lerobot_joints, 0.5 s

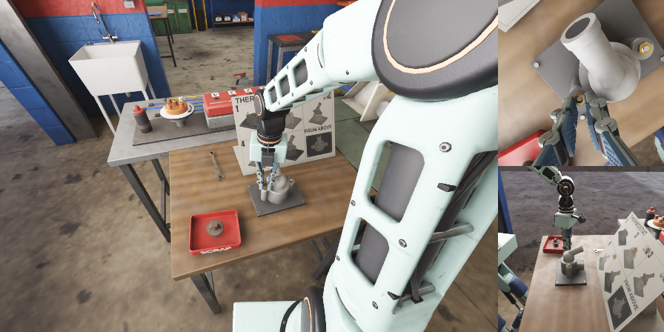R joints 11 13 25 119 -7 50 26, 417 72 962, 0 -1 -100, -14 -99 1, 12. Torso joints 321. Base. Camera 1 133 1459, 71 -1 -71, -2 -100 0
{"j1.pos": 11.2, "j2.pos": 12.6, "j3.pos": 24.6, "j4.pos": 118.6, "j5.pos": -7.3, "j6.pos": 50.3, "j7.pos": 25.6, "grip.pos": 9, "t1.pos": 320.6, "forward.pos": 0.0, "left.pos": 0.0, "turn_left.pos": 0.0}

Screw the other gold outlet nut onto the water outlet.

{"j1.pos": 7.9, "j2.pos": 12.7, "j3.pos": 21.1, "j4.pos": 118.4, "j5.pos": -6.3, "j6.pos": 50.1, "j7.pos": 46.3, "grip.pos": 5, "t1.pos": 320.3, "forward.pos": 0.0, "left.pos": 0.0, "turn_left.pos": 0.0}
